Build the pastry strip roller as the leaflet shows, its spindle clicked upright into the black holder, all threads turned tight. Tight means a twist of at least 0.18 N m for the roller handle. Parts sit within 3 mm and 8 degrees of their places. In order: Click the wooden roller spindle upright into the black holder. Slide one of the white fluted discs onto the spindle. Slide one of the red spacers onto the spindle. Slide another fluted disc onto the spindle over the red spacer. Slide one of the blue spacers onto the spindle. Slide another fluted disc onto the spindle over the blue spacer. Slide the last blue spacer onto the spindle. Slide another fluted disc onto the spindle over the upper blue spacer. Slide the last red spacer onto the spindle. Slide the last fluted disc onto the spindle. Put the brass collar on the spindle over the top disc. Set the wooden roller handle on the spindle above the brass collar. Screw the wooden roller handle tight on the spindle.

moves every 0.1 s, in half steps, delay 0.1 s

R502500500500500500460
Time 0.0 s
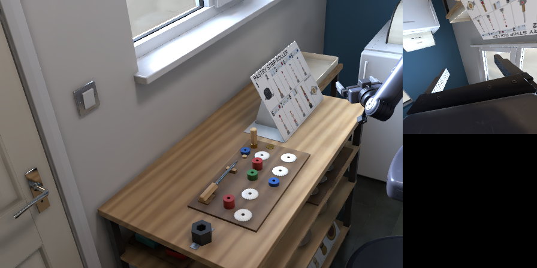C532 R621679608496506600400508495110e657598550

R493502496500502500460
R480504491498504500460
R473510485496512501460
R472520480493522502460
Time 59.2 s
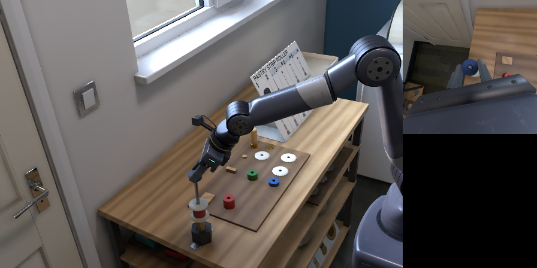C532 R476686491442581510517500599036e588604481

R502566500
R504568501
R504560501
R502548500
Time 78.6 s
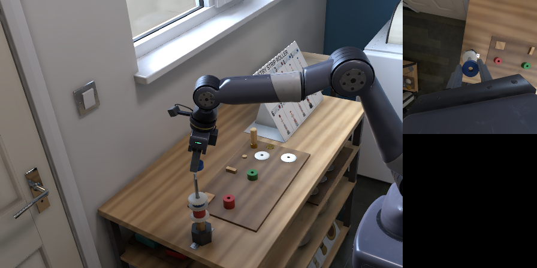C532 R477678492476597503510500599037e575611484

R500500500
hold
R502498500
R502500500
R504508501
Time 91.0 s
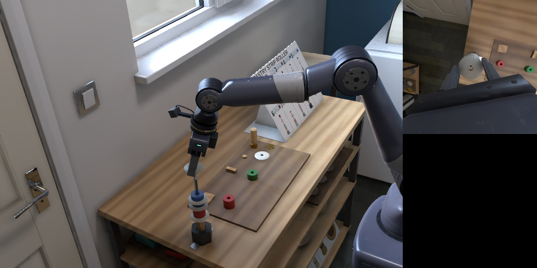C532 R476679491471596503510500600056e577610483

R502516500502500500500
R504522501
R504524501
R502526500
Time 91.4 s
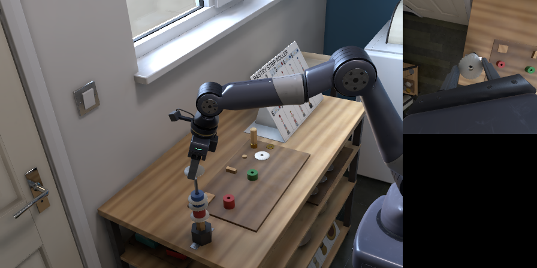C532 R476682491471596504510499600056e577610483

R502530500
R504542501
R504552501
R502552500
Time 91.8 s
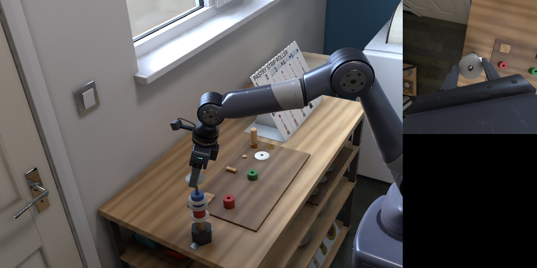C532 R476689491471596504510499600056e575611483

R502544500
R504530501
R504516501500500500516
hold
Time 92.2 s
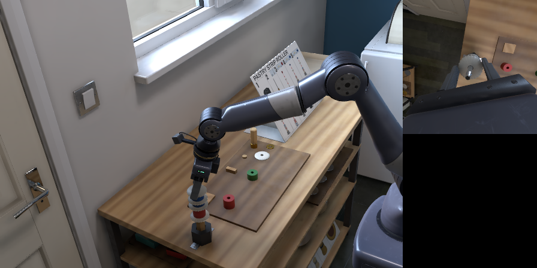C532 R476700491471596504510499600056e573613483

hold
hold
hold
hold
R515490500
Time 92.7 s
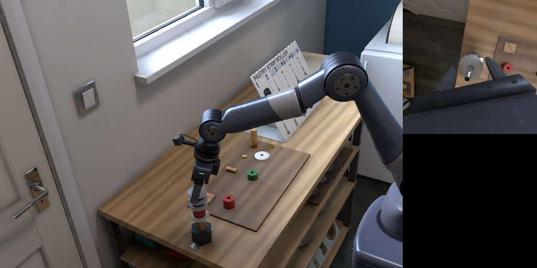C532 R476700491471596504510499600072e572613483

R532482502
R556480514500504502500
R572490533500508502479
R574516552500510502500
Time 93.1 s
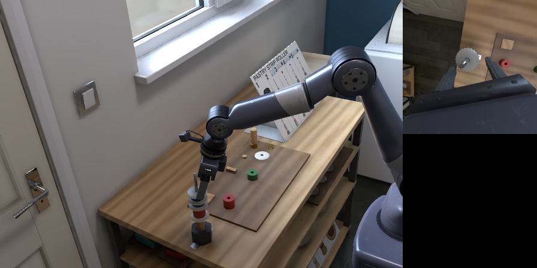C532 R483698492471596504511499599072e579609483

R566542566499512504500
R548560572499514504500
R537570573501514502500
R529576571501514502500
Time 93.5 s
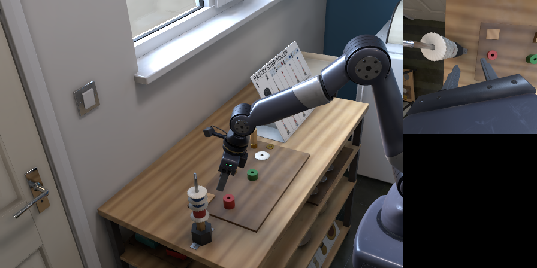C532 R496706505469595506520500598051e586606488

R524576566501514502500
R519574556501512502500
R511566544501508502500
R507548529
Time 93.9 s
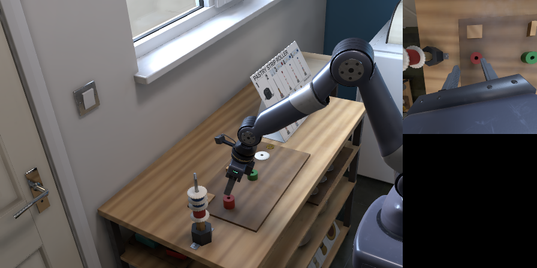C532 R501723520468594510530500595051e579610495

R503530513500502500500
hold
R502502500
hold
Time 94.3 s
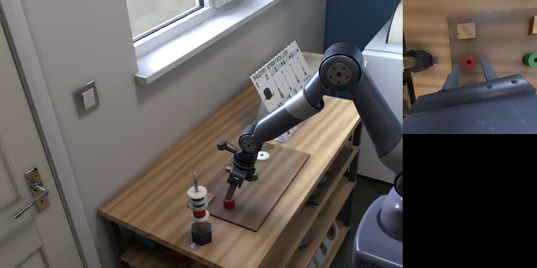C532 R501731524468594511532500595051e575614498

hold
R498510500
R494522499
R492534500
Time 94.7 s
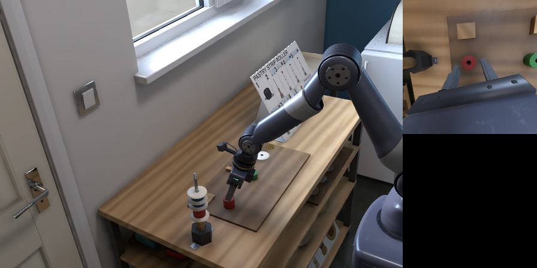C532 R501732524468594511532500595051e575614498

R494542500
R496534501
R498522500
hold
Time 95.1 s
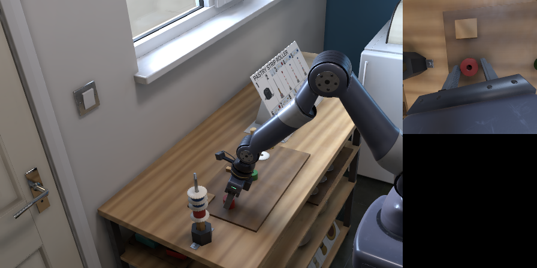C532 R499740524468594511532500595051e569619500

R502500500
hold
R502498500500500500460
R502498500500500500460
R502498500500500500460
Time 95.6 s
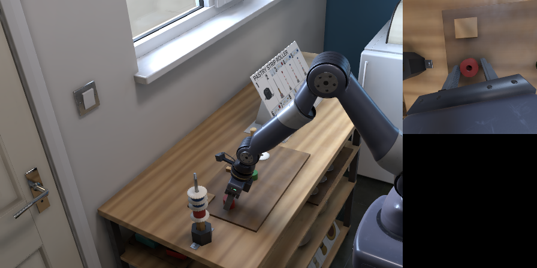C532 R499741524468594511532500595049e569620500

R502498500500500500460
hold
hold
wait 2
R502484499
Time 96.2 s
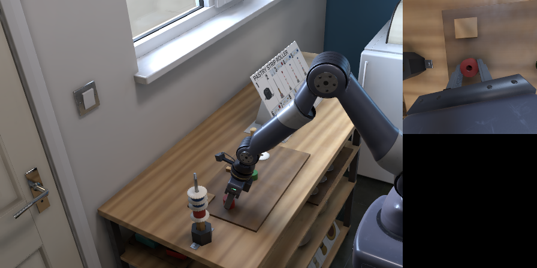C532 R499741524468594511532500595036e569620500

R500466498
R496440493502498500500
R491418485500496500500
R487406476500494500500
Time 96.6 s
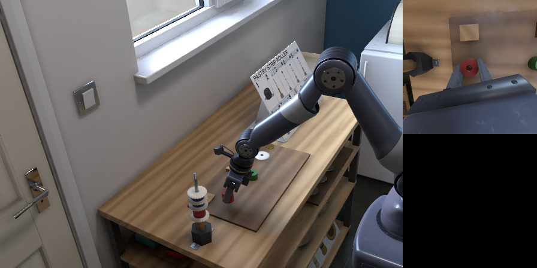C532 R498731523468594511531499595036e572616498

R483404469500492500500
R480406466500492500500
R478406465500492500500
R474406463500490500500
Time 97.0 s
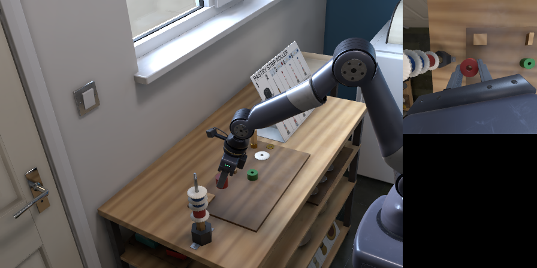C532 R494710516467594509525499597036e581609492

R474410463498490500500
R473410460498490500500
R472410458500490500500
R469416453500490500500
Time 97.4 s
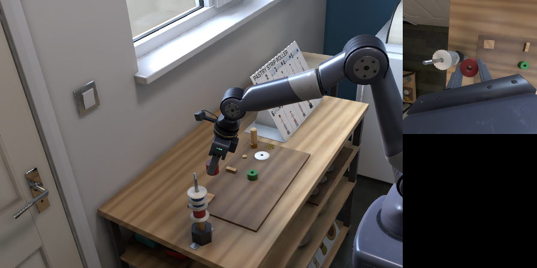C532 R488690507467594506518500598036e586606488

R466424448500490500500
R464448446500492500500
R465474450500494500500
R474492463500496502500
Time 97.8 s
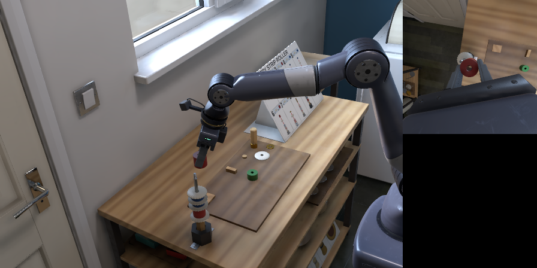C532 R481677495467594505511499599036e584606484

R486502476
R494502490
hold
hold
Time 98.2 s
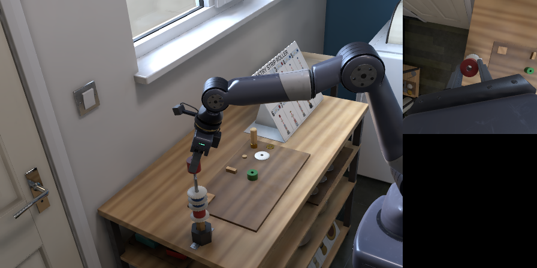C532 R477677491466594504510499599036e581608483

hold
R504510501
R504520501
R503526503
R503528503
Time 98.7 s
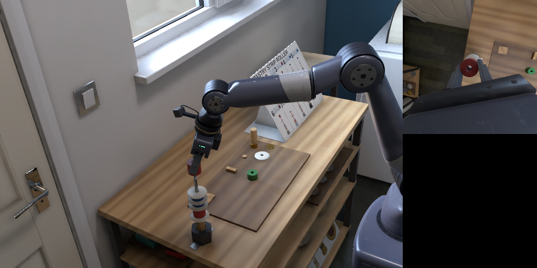C532 R477679491466594504510499599036e581608483

R504536501
R502542500
R502550500
R504552501
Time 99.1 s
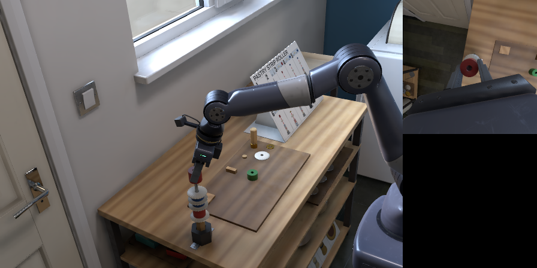C532 R477686491466594504510499599036e579609483

R504536499
R504520499500500500515
R504506501
hold
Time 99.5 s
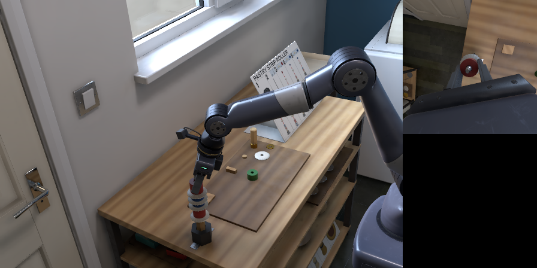C532 R477696491466594504510499599036e577610483

hold
hold
hold
R515490500
R531480500
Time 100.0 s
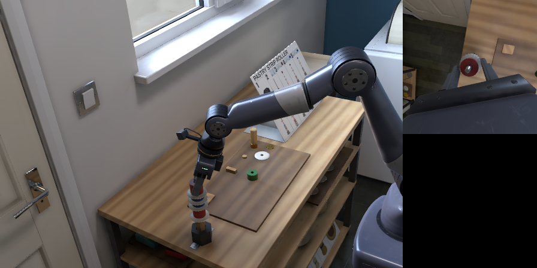C532 R477696491466594504510499599051e576611483

R556478506500504500500
R578486520500508500500
R582500543500512500500
R576516567500518502520
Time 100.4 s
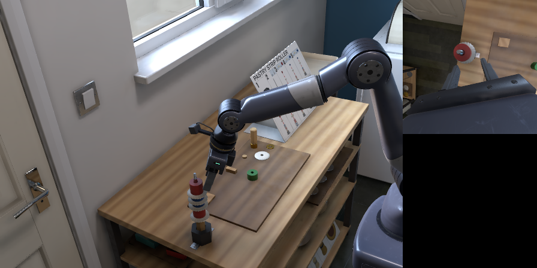C532 R488693493466594505513499599051e586605483

R562524582500520502500
R554526590500520500500
R545528592500520500500
R544530596502520500500
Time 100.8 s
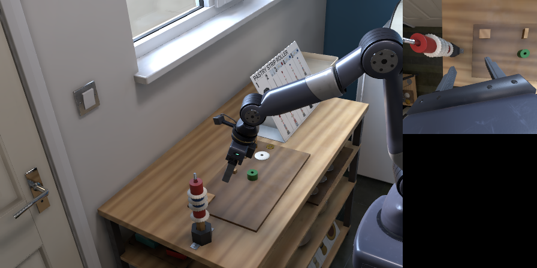C532 R502697509466594509527500596071e594602487

R544530594502518500500
R544530594501520502500
R542530593501520502500
R544532594500520500500
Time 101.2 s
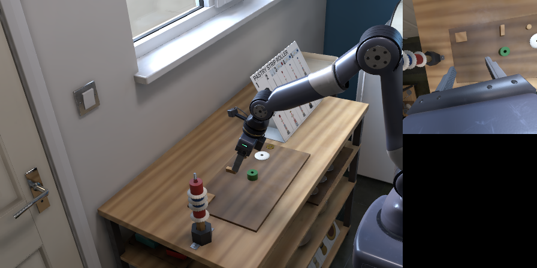C532 R511704530467593515541500591071e595603493

R540530593502520500500
R542532595502520500500
R540532593502520500500
R540532593502520500500
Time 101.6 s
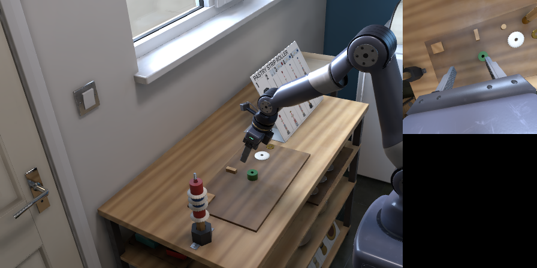C532 R520712551469593520554500584071e593605502

R542534595501520502500
R540534593501518502500
R539536590502518500500
R536540587502518500500
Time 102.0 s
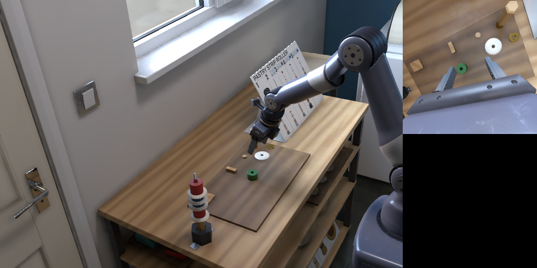C532 R528719572471593524566501575071e592610513

R530546576502516500500
R522546559502512500500
R512536536502508500500
R502524515
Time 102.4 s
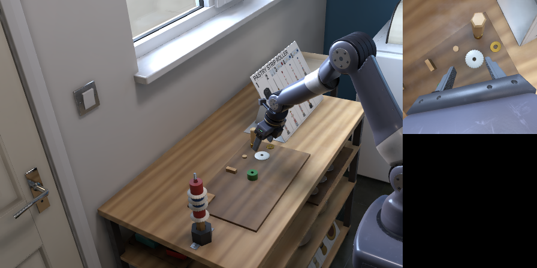C532 R534729589474592528574500567071e589617525

R501512502
hold
R500498498
hold
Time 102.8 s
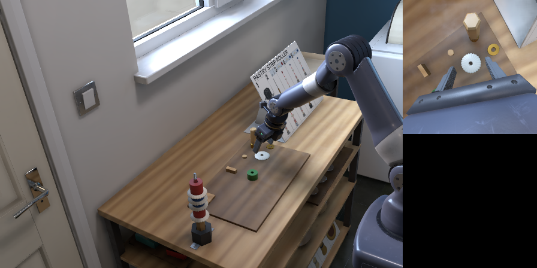C532 R535733591474592529575500566071e588619527

hold
hold
R500498498
hold
R500498498
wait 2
R500510502
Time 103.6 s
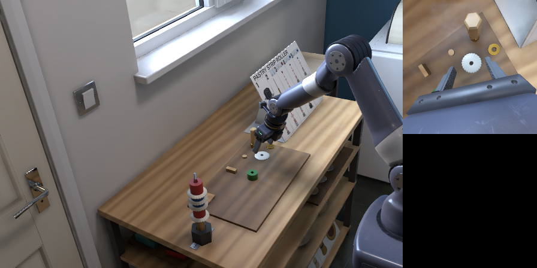C532 R534733591474592529575500566071e588619527

R497522503
R494534507
R494540507
R497532505
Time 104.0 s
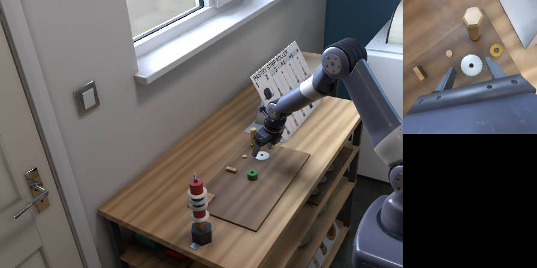C532 R533739592474592529575500566071e586622529

R500522502
hold
hold
hold
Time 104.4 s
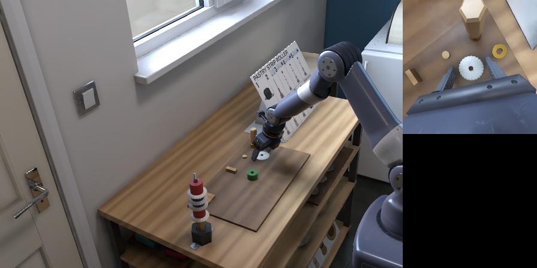C532 R533743593474592529575500566071e584626532

R502498499500500500460
R502500499500500500460
R500500500500500500460
R500498500500500500460
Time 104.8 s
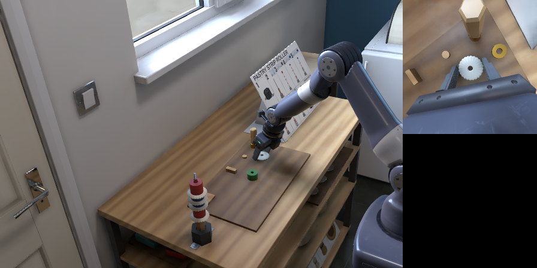C532 R533743593474592529575500566057e584626532

R500498498500500500490
R502498499502500500490
R502498500502500500490
hold
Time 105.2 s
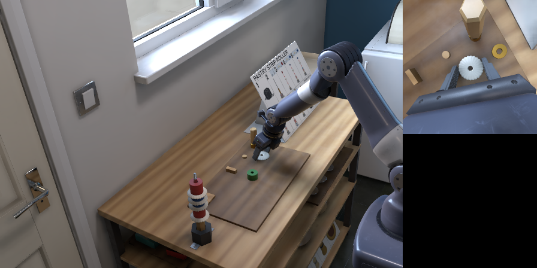C532 R533743593474592530575500566057e584626532

hold
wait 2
R500484498
R500466494
R491444479500496500500
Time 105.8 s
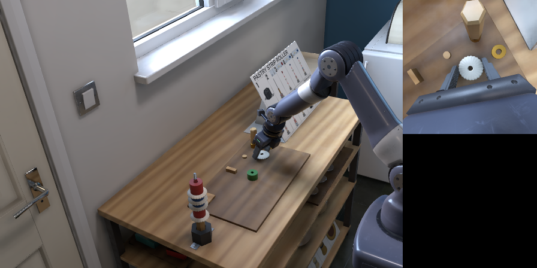C532 R533741593474592530575500566057e585625531

R480430464500490500500
R470428447500488500500
R463434435498486500500
R459438426498484500500
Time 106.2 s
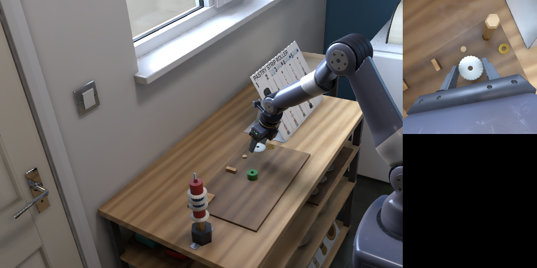C532 R528726583472592528570500571057e587617522

R459446426500482500500
R456448423500482500500
R456450421500482500500
R456450421500480502500
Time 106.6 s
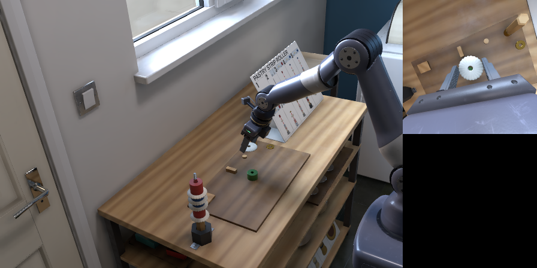C532 R518714567469592524560499580057e589610511

R454450420500480502500
R454452420500482500500
R456452421500482500500
R456452423498482500500
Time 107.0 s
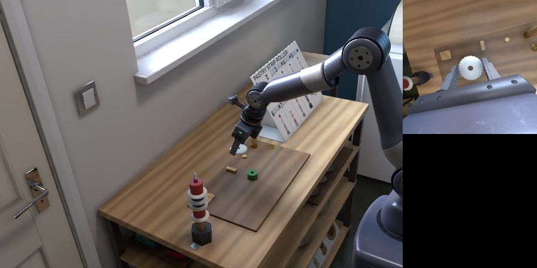C532 R508704548466592520548499588057e591606501

R456454421498482500500
R456454421500482502500
R455452418500482502500
R454452420500482500500
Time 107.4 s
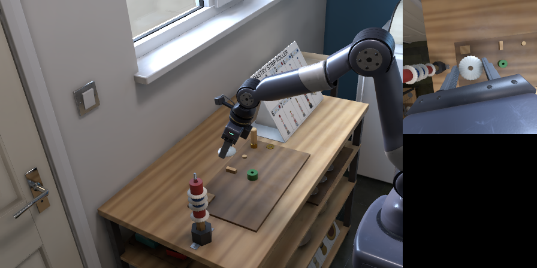C532 R498693531463592515535499594057e591604494

R456454423500482500500
R454454420500482502500
R454456420498482501500
R453460416498482500500
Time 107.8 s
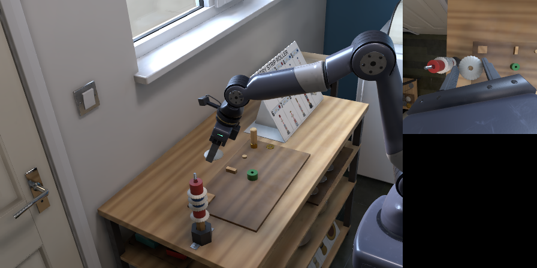C532 R488683513462592510522499597057e590604489

R455468418500484500500
R459478428500486500500
R466488440500490502500
R477500459
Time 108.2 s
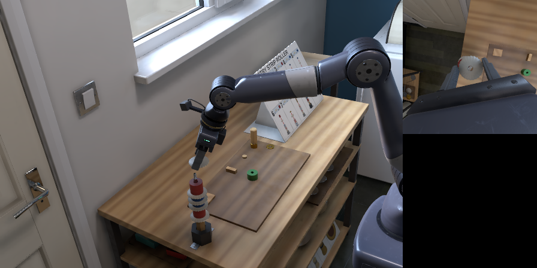C532 R478677495461592505511499599057e585606484

R488504474500498502500
R497504489
hold
hold
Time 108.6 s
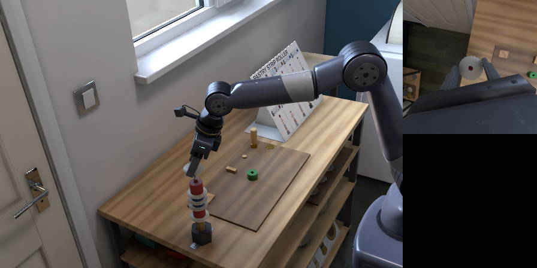C532 R476678490461592504510499600057e582607482

hold
hold
R503498503
hold
R503498503
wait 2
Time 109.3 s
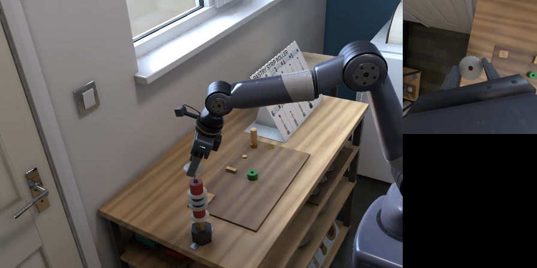C532 R476678491461592504510499600057e582607482

hold
R504506501
R503514503499500498500
R503520503
R502522500
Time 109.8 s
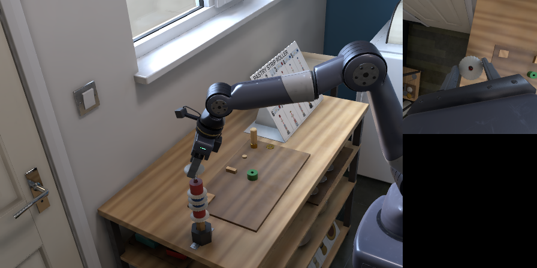C532 R476680491461592504510500600057e581608483

R502524500
R502524500
R504524501
R504520501
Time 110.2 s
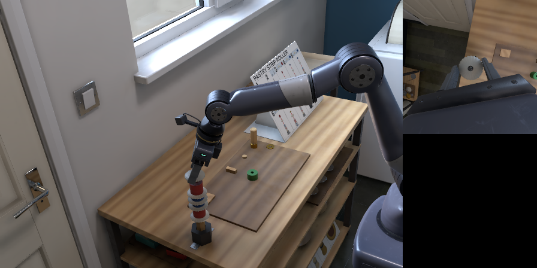C532 R476686491462592504510500600057e580608483

R504516501
R502510500500500500515
hold
hold
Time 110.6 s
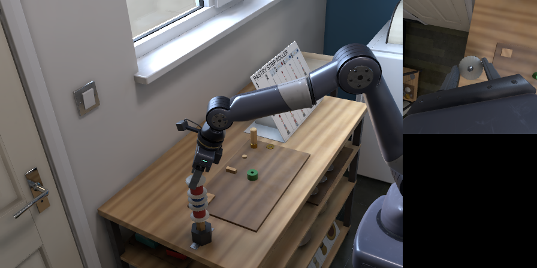C532 R476690491462592504510500600057e579609483

hold
hold
hold
R514490502
R528482503
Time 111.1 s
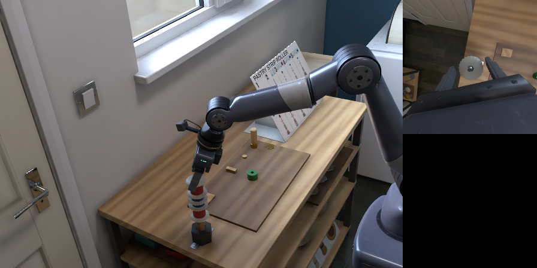C532 R476690491462592504510500600072e579609483

R548478514500504500500
R562480530500508500500
R567494554500514500500
R564510574500518500473
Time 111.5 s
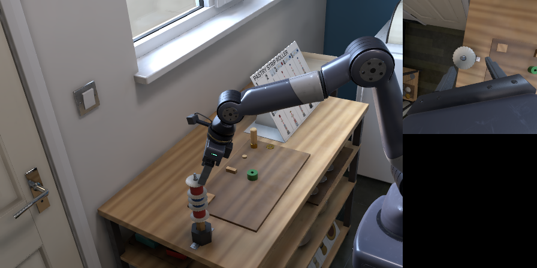C532 R485686494462592505513500599072e588604483

R557520585500518500500
R554524588500520500500
R552528588500520500500
R552530588500520500500
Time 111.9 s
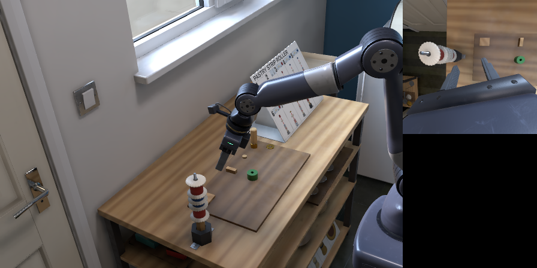C532 R497690512463592510526500596050e595602487

R548530587502520500500
R548530588502522500500
R546530586500522498500
R548532588500520498500
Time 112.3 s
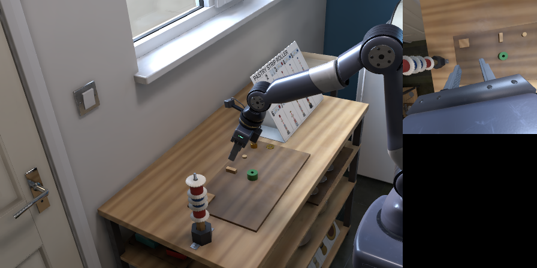C532 R508697531464592516541500591045e597602492

R548532588500520500500
R548532588500522500500
R546532588502522500500
R546532588502520500500
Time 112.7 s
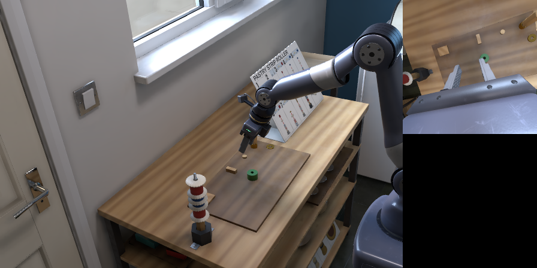C532 R517704551468592521555500583045e596604499

R548532587500520500500
R548532587500520500500
R546532588502520500500
R544532586502520499500
